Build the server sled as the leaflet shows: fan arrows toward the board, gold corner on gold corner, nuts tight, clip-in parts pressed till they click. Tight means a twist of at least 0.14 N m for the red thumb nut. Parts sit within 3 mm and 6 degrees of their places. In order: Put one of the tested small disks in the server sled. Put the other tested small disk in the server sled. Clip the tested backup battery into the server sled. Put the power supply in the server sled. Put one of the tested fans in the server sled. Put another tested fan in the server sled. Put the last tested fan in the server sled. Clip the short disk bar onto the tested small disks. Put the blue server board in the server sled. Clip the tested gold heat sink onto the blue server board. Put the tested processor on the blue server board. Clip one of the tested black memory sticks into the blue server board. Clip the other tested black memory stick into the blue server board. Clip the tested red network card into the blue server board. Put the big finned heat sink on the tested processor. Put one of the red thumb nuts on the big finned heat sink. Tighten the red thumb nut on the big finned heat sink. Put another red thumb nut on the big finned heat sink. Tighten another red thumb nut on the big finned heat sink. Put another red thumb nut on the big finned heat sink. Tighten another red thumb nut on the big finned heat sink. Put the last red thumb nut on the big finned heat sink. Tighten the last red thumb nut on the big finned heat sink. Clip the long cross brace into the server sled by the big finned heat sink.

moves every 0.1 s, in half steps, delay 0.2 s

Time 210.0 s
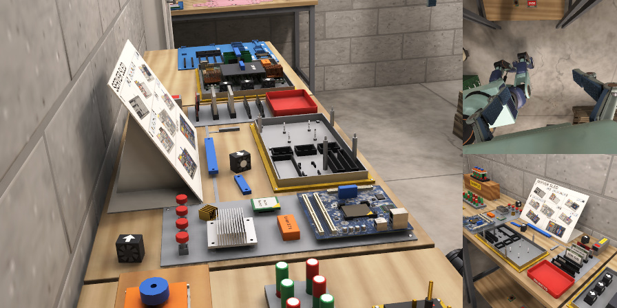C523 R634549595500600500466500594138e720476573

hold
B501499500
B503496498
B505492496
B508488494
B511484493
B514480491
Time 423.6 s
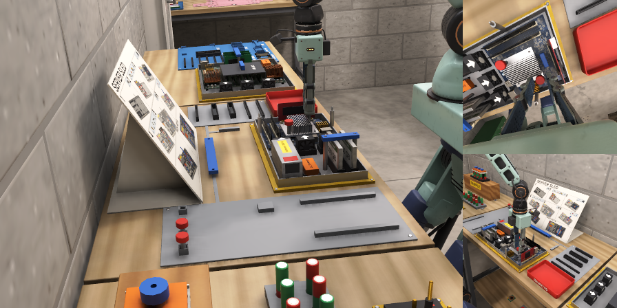C523 R542601576500600499493501600030e592465545

R500500500500384500500
R500500500501384502500
R500500500499382503500
R500500500500384500500
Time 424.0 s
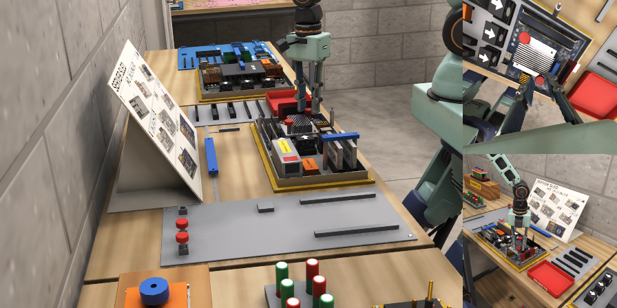C523 R542601576500600499419500559030e593465548

R500500500500392500500
R500500500500432500500
R500500500500476500500
hold
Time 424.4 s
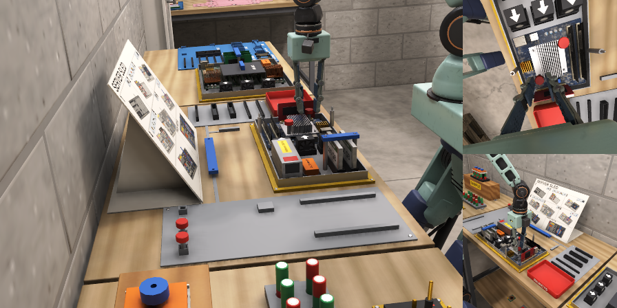C523 R542601576500600499402500482030e595465551

hold
R500500500500548500484
R501500502500598500500
R500500500500616500500
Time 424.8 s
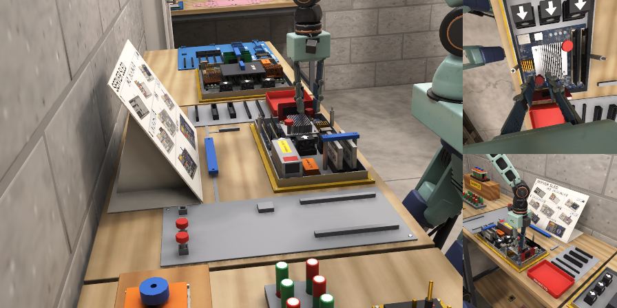C523 R542601576500600499402500482030e595465552

R500500500500616500500
R500500500500618500500
R500500500499616498500
R500500500499616498490
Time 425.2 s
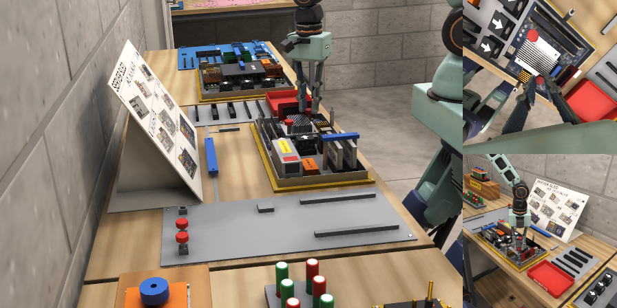C523 R542601576499600499422500563021e594465549

R500500500499616498500
R500500500499618498500
R500500500499616498500
R500500500500618500500
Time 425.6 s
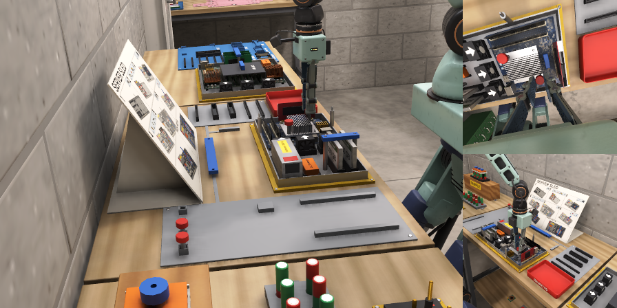C523 R542601576500600500497500600020e592465546

R500500500500616500500
R500500500500616500500
R500500500500616500500e488504477
R500500500500616500500
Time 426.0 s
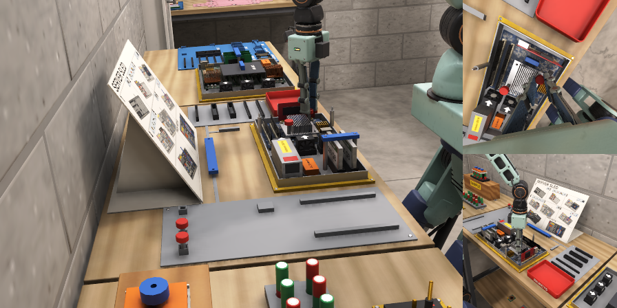C523 R542601576500600499575501566020e590466543

R500500500500616500500
R500500500499618498500
R500500500499616498500
R500500500499616498500
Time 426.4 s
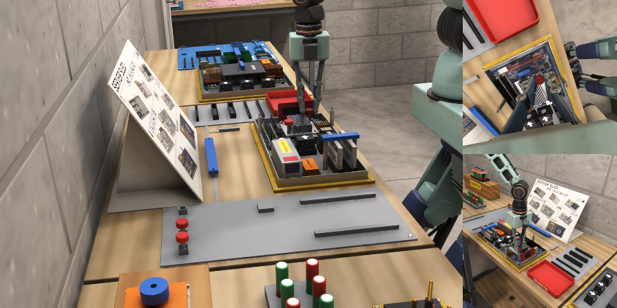C523 R542601576499600499599500484020e588467538

R500500500499614498500
R500500500499614498500
R500500500499616498500
R500500500499618498500
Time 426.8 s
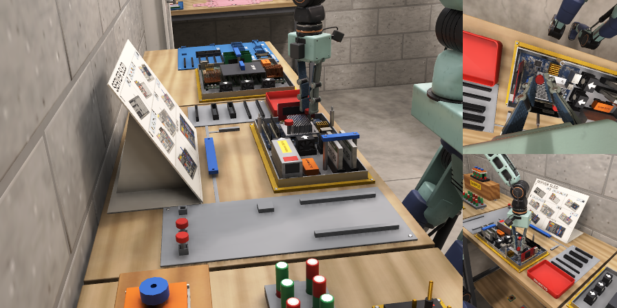C523 R542601577499600499551500414020e585468533

R500500500499618498500
R500500500499614498500
R500498500499606498500
R500498500500568500500
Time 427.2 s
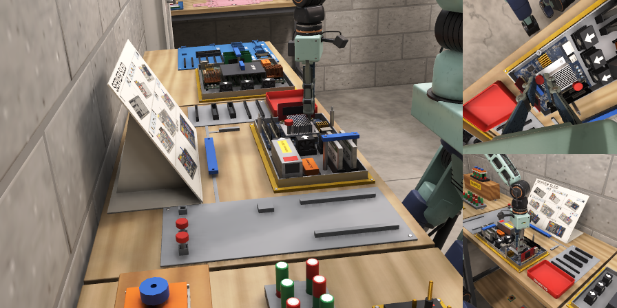C523 R542601576499600499467499406020e580471526

R500498500500524500500
R498498501500504500500
hold
R500498500500492500510
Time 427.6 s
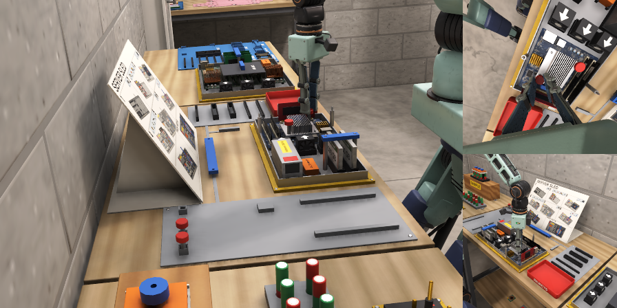C523 R542601577499600499432499427020e577474520

R500498500500450500509
R500500500500406500500
R500500500500386500500
R500500500500384500500
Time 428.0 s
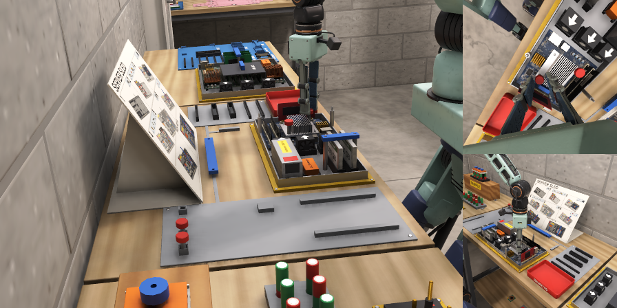C523 R542601576500600499452499413029e578473522

R500500500501384502500
R500500500499384503500
R500500500500384500500
R500500500500384500500
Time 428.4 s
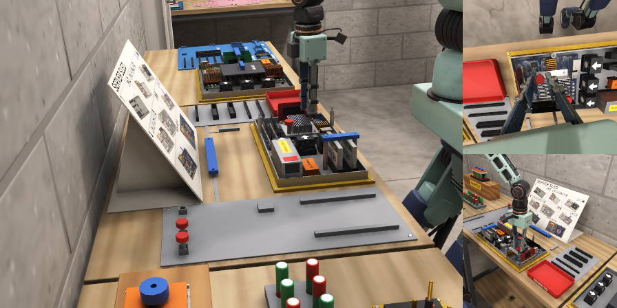C523 R542601576500600500536500407029e583469530

R500500500500386500500
R500500500498386501500
R500500500498384501500
R500500500501384502500
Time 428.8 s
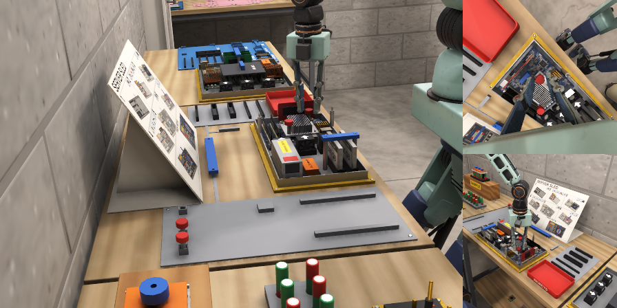C523 R542601576500600500595500468029e587467536

R502498499501384502500
R502498499500384500500
R500500500500384500500
R498500501500384500500
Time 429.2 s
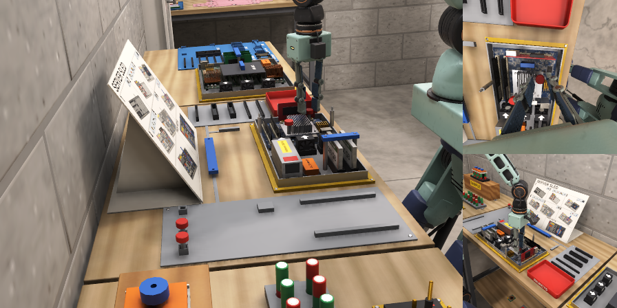C523 R542601576499600500590501543029e590466541

R500500500500384500500
R500500500500384500500
R500500500498384501500
R500500500498382501500
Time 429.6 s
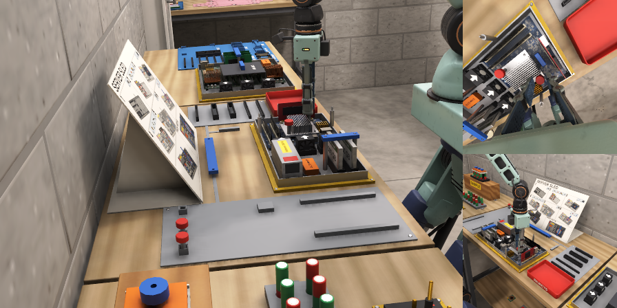C523 R542601576500600500515500599029e592466544

R500500500501384502500
R500500500501384502500
R500500500500384500500
R500500500500382500500
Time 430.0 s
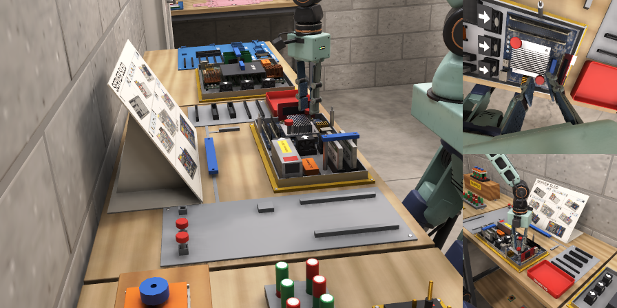C523 R542601576499600499434500575029e593465548

R500502500500382500500
R500500500501394502500
R500500500500432500500
R502500499500476500500
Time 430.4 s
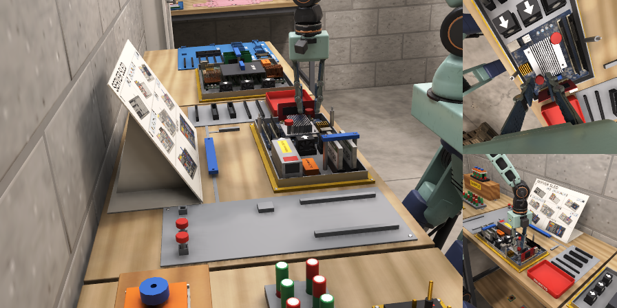C523 R542601576500600499400500497029e595465551

hold
R500500500
R500500500500508500484
R500500500500548500500
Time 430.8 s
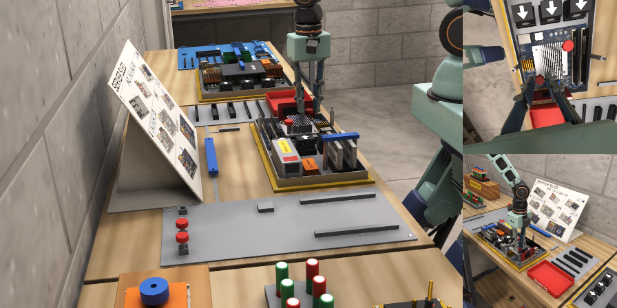C523 R542601576500600499403500478030e596465552

R500500500500592500500
R500500500500614500500
R500500500499616498500
R500500500499618498500
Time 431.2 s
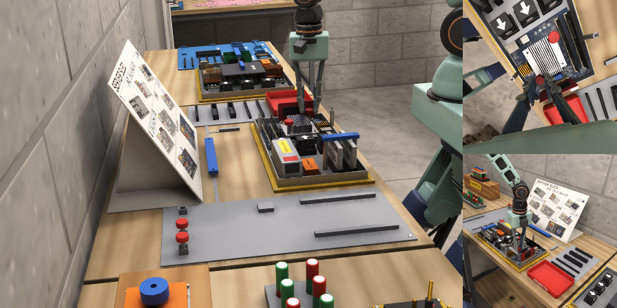C523 R542601576500600499403500523021e595465551

R500500500500618500490
R500500500500616500500
R500500500499616498500
R500498500499616498500
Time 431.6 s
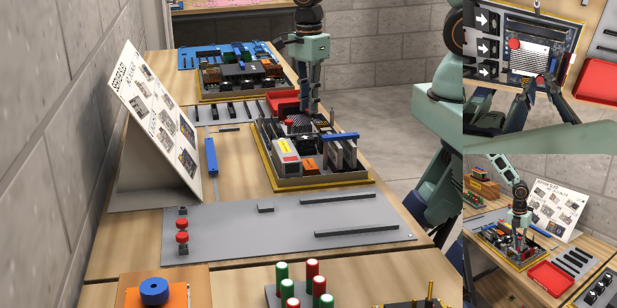C523 R542601576499600499456500590020e593465548

R500498500499616498500
R500498500500618500500
R500498500500616500500e488502477
R500498500500616500500
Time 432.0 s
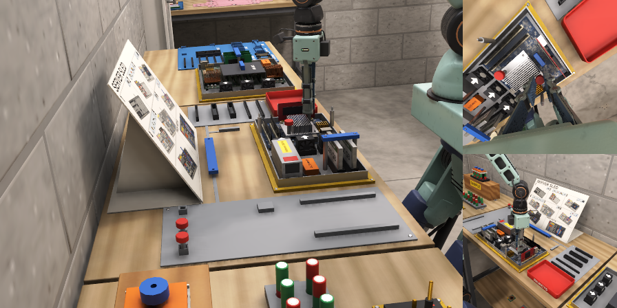C523 R542601576500600499541500591020e592466545

R500498500500616500500
R500498500500616500500
R500498500500614500500
R500498500500618500500
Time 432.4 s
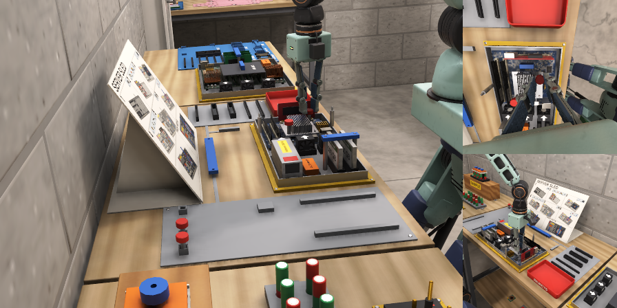C523 R542601576500600500593501537020e589466540

R500498500499616498500
R500498500499616498500
R500498500500610500500
R500500500500470500500
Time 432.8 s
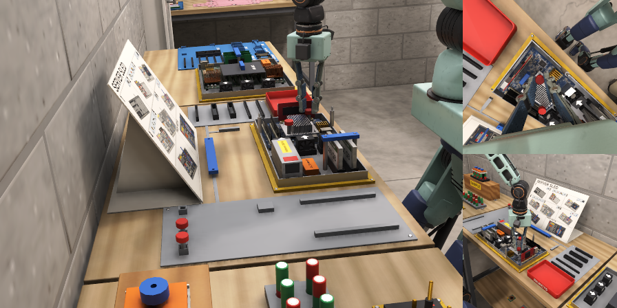C523 R542601576500600499583500444020e586467536

hold
hold
hold
hold
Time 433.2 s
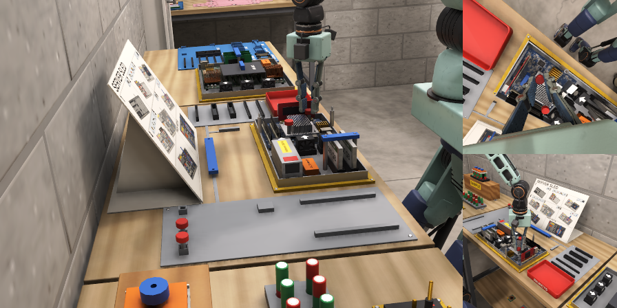C523 R542601576500600499584500445020e586467535

R500500500500516500500
R500500500500532500500
R500500500500526500500
hold
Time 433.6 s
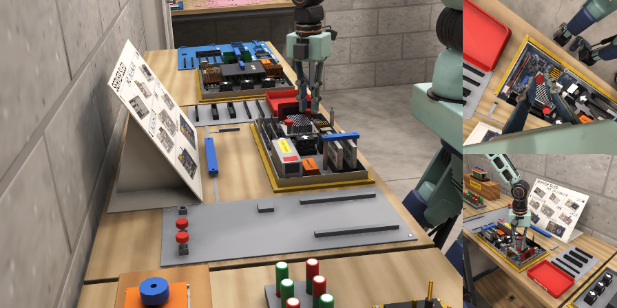C523 R542601576500600499580500439020e586467535

hold
R500500500500500500514
hold
hold
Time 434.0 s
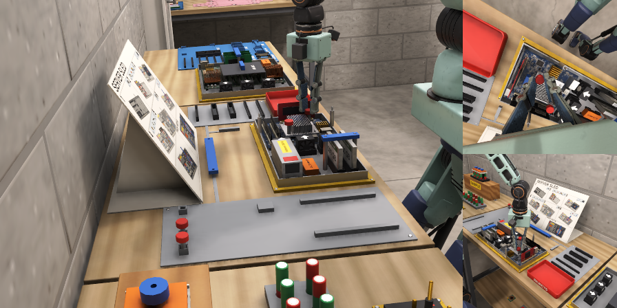C523 R542601576500600499575500434020e586467534

hold
hold
hold
R500472500
R500442500
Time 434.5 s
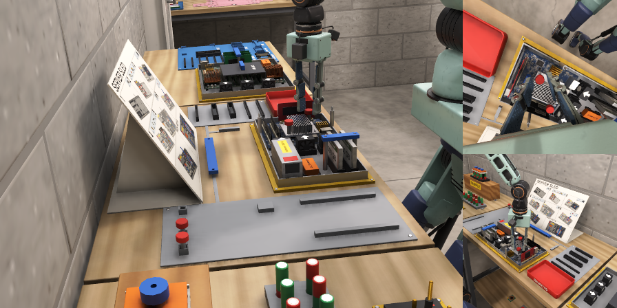C523 R542601576500600499575500434034e586467534

R502424499
R503426501
R501452502
R500484500
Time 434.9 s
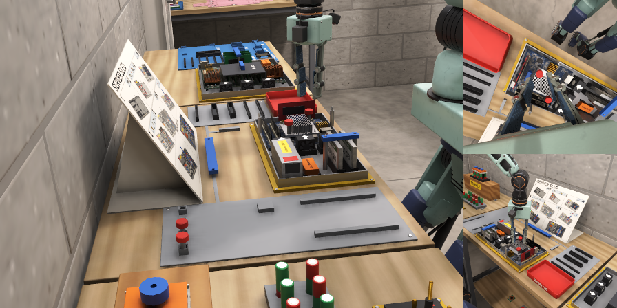C523 R542589576499600499575500434034e595464534

hold
hold
hold
B500505500
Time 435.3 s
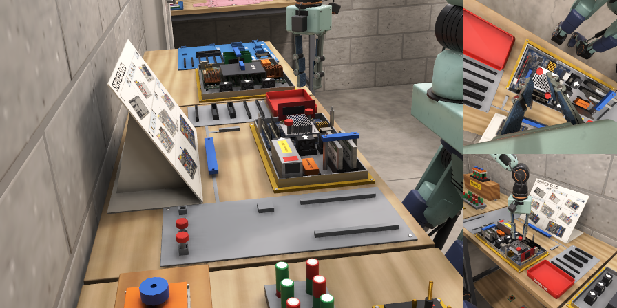C523 R542585576500600499575500434034e600462535

B499512500
B499521500
B499527500
B499529501
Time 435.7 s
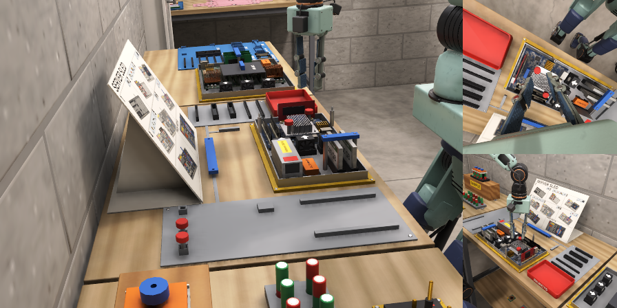C523 R543585575500600499575499434034e600462533

B499528501
B499525500
B499519500
B500511500
